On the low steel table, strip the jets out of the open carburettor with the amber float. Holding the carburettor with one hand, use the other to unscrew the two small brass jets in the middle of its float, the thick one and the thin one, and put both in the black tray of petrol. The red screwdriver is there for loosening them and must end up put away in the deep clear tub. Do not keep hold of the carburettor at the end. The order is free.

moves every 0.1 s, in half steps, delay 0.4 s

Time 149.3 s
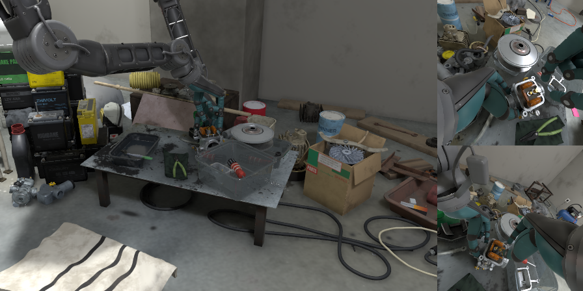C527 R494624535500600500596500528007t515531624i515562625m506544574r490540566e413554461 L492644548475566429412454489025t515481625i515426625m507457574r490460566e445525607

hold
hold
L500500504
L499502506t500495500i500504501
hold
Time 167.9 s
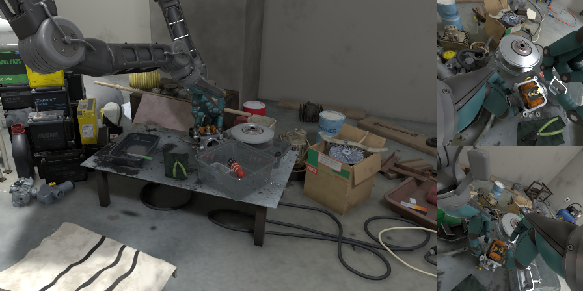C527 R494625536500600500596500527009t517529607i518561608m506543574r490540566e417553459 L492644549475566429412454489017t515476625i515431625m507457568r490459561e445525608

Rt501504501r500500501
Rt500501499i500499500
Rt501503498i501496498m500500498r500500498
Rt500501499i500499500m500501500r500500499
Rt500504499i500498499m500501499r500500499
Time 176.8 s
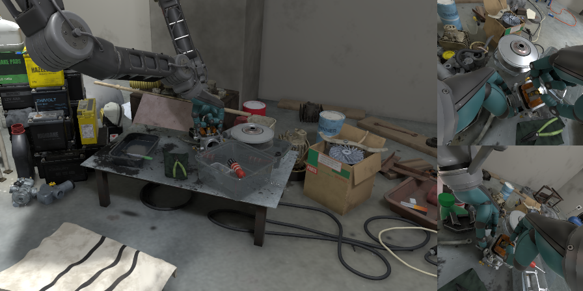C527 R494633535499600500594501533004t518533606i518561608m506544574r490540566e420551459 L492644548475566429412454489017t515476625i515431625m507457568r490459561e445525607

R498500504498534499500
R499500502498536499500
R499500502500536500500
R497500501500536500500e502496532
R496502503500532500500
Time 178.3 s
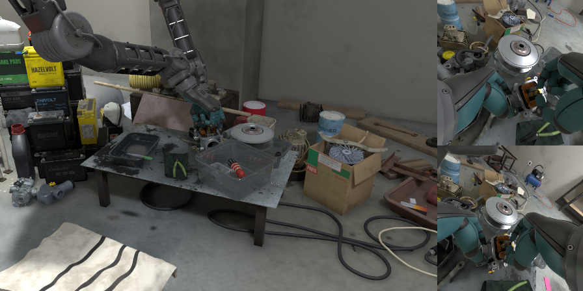C527 R493634535500600500595500469004t518533606i518561608m506544574r490540566e417552475 L492644548475566429412454489017t515476625i515431625m507457568r490459561e445525607

hold
Ri500495500
Ri500495500
Rt500501500i500501500
Rt500498500i500499500
Rt500501499i500497499m500500499r500500499
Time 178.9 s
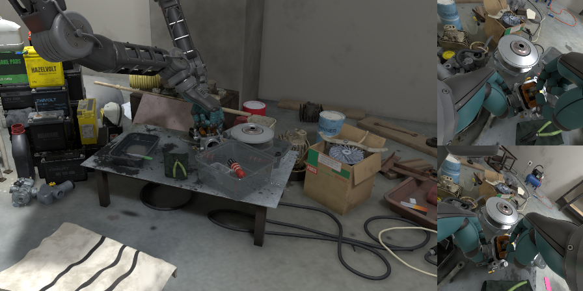C527 R493634535500600500595500469000t518538606i519556608m506544574r490540566e417552475 L492644548475566429412454489017t515476625i515431625m507457568r490459561e445525607

Rt501503498i501495498m500500497r500500497
Rt500503498m500500497
Rt500504498i501496498m500500497r500500497
Ri500495498m500500497r500500497
Rt501505497i501494497m500500497
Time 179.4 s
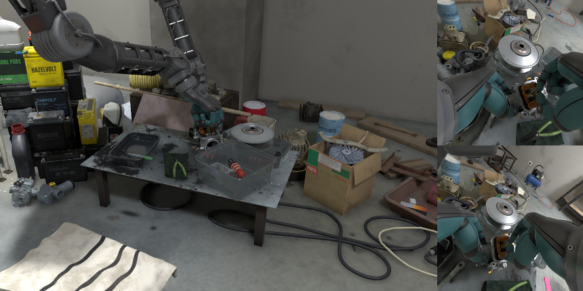C527 R494633535500600500595500469000t518538606i519554608m506543574r490541566e417552475 L492644548475566429412454489017t514476625i515431625m507457568r490459561e445525607

Rt501506497m500500497r500500497
Rm500500497r500501497
hold
Rm500500497r500501497
Rt500507496i501493496m500500497r500501498
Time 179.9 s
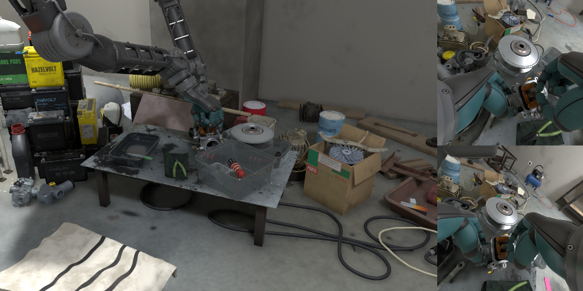C527 R494633535500600500595500469000t518538606i519554608m506544569r490541561e417552475 L492644548475566429412454489017t514476625i515431625m507457568r490459561e445525607

Rt500509495i501491494m500501498
Rt501510495i502490494m500501499
Rt501511494m500501499
Ri502489493r500501499
hold
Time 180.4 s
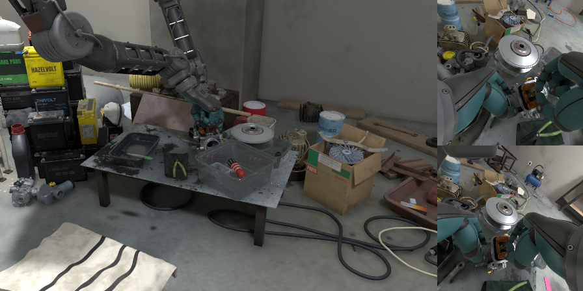C527 R494633535500600500595500469000t518538606i520554608m506544564r490542557e417552475 L492644548475566429412454489017t514476625i515431625m507457568r490459561e445525607

hold
R500502500500464500500e508502462
R502502501498428499500
R502504496498412499500
R502504496500410500500e538480423
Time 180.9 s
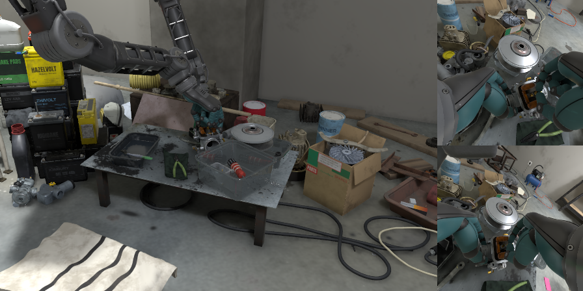C527 R494633535500600500595500469000t518538606i521554608m506545563r490543556e417552475 L492644548475566429412454489017t514476625i515431625m507457568r490459561e445525607

R500504500500410500500
R499504502499412502500
R496504503499424502500
R498504499502436501500
R496504500502444501500
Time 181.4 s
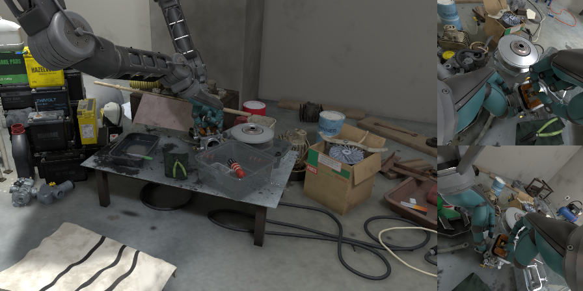C527 R495633535501600499591500541000t518538606i521554608m506545563r490543556e425548457 L492644548475566429412454489017t514476625i515431625m507457568r490459561e445525607

R497504496500462500500
hold
hold
R496504500499498502500
hold
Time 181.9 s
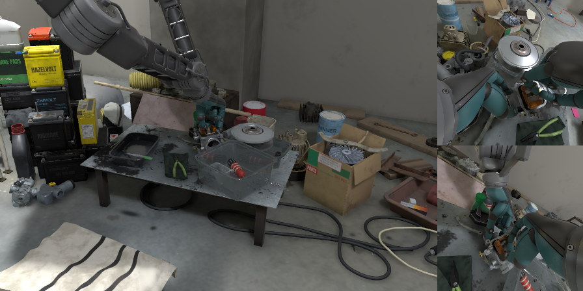C527 R495633536501600500557500582000t518538606i521554608m506545563r490543556e440537452 L493644548475566429412454489017t514476625i515431625m507457568r490459561e445525607

hold
R497500501
R497500501
hold
hold
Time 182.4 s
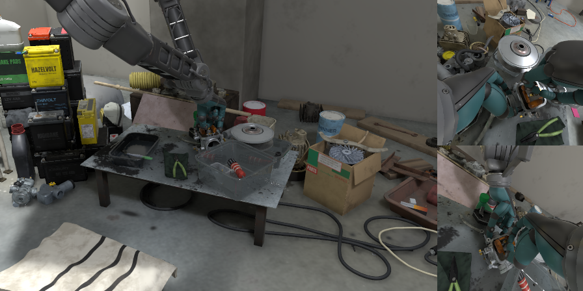C527 R495633536500600500555500583000t518538606i521554608m506545563r490543556e441536452 L492644548475566429412454489017t514476625i515431625m507457568r490459561e445525607

hold
Rt501506497i500494496
Rt500500499i500499500
Rt500498500i500502500
Rt500495501i500505500
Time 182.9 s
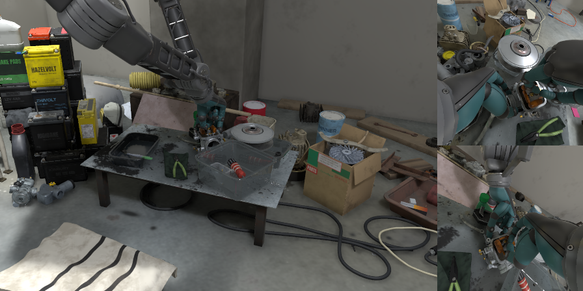C527 R495633536500600500555500583000t518538606i521554608m506545563r490543556e441536452 L492644548475566429412454489017t514476625i515431625m507457568r490459561e445525607

Rt500495500i500508500m500499503r500499502
Ri499506500m500499506r500499505
Ri498503500r500499505
Rm500500506r500499505
Ri498500500m500500505r500499505
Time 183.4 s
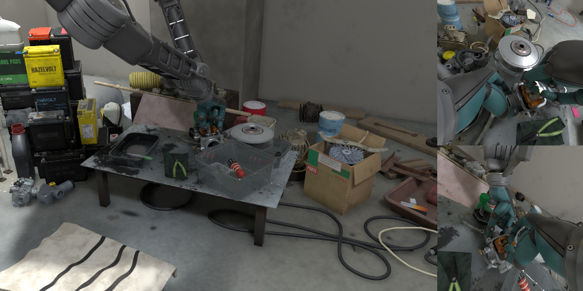C527 R495633536500600500555500583002t518534607i521558608m506545564r490543556e441536452 L492644548475566429412454489017t515476625i515431625m507457568r490459561e445525607

Rm500500504r500499504
Rm500500503r500499503
Rr500499502
hold
R497502501500512500500
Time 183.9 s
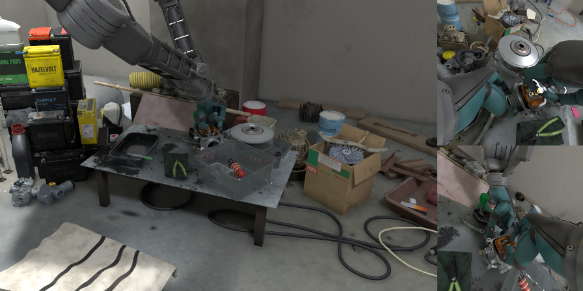C527 R495633536500600500555500583005t518533606i518561608m506544573r490541564e441536452 L492644548475566429412454489017t515476625i515431625m507457568r490459561e445525607

R497502501500532500500
R495502502500546500500
R496502500501556498500
R497502501501570498500
R499502497501582498500e432546547
R498500499501588498500
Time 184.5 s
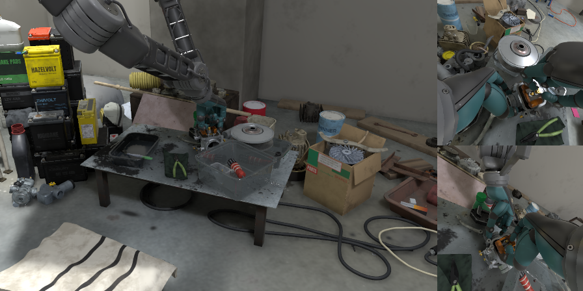C527 R495633536500600499567501574005t518533606i518561608m506544574r490540566e434541452 L492644548475566429412454489017t515476625i515431625m507457568r490459561e445525607

R500500500498590499500
R497502501498590499500e474512585
R496500503498580499500e496498576
R498500504498548499500
R502498501498518499500
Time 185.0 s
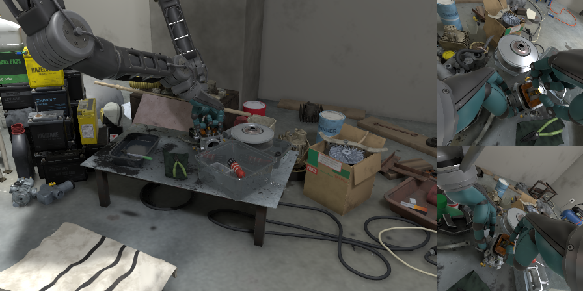C527 R494634535500600501599500514005t518533606i518561608m506544574r490540566e418552465 L492644548475566429412454489017t515476625i515431625m507457568r490459561e445525607

hold
R498500499t500505501i501495500
hold
Rt500504500i501494499
Ri500494500
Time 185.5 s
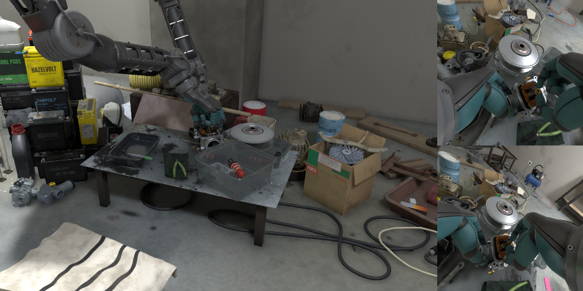C527 R494634535500600500595500468005t518533606i518561608m506544574r490540566e418552476 L492644548475566429412454489017t515476625i515431625m507457568r490459561e445525607

Ri500495500
Rt500497500i500499500
Rt500501498i501497497m500500499r500500499
Rt500502498m500500497r500500498
R499500502500490500500t500504498i501495498r500500497
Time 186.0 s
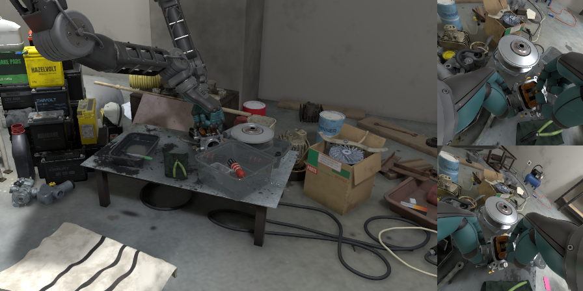C527 R494634535500600499595500468000t518537607i519554608m506544574r490540566e418552476 L492644548475566429412454489017t514476625i515431625m507457568r490459561e445525607

R502500501500456500500m500500497
R503502499500422500500m500500498r500501498e517498421
R502504496500406500500m500500498r500501498
R501504498500404500500t500505499i500495497m500500498r500501498 L499500497
R501504503501408503500t501505498m500500498r500500498
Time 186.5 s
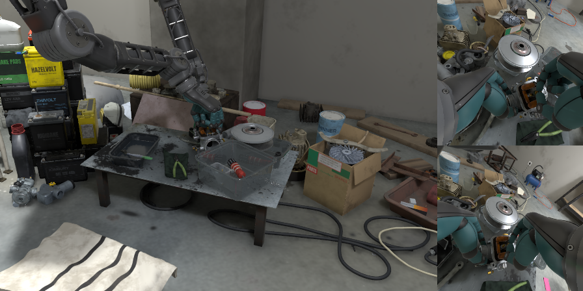C527 R494634535500600499597500474000t518537605i519553608m506544572r490540564e418552472 L492644548475566429412454489017t514476625i515431625m507457568r490459561e445525607

R499504506501414503500e572450453
R498504504502428501500
R498504499500446500500t500505498i501494496m500500498r500501499
R496506498499456502500
R496506500501456503500t500506498i502493496r500501499
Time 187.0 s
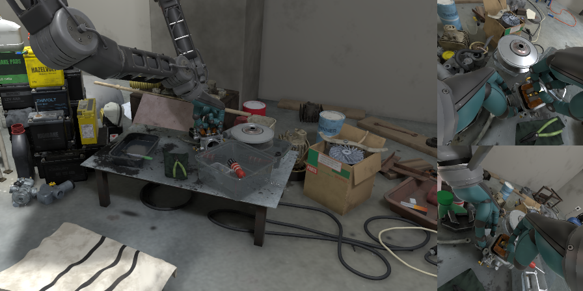C527 R495634535500600499584500554000t518537605i519553608m506544568r490541561e430545454 L492644548475566429412454489017t514476625i515431625m507457568r490459561e445525607

R497504501501460503500t500504499i501495497e539466512
R498504499500478500500t500501500i500498500
R495504502500492500500t500499499i498501500m500500501r500499501
Rt501496500i499504500
Rt500495500i499505500
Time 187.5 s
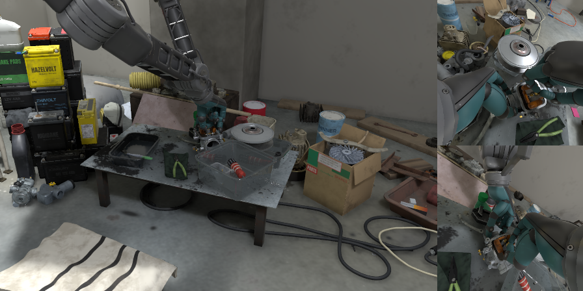C527 R496634536500600500550500587000t518537605i520553607m507544566r490542559e444533453 L492644548475566429412454489017t514476625i515431625m507457568r490459561e445525607

R498502499t500496500
Rt500501500
Rt500501501i500504500m500500502r500500502
R499500502500504500500m500501503r500499504
R497500501500520500500m500501504r500499504
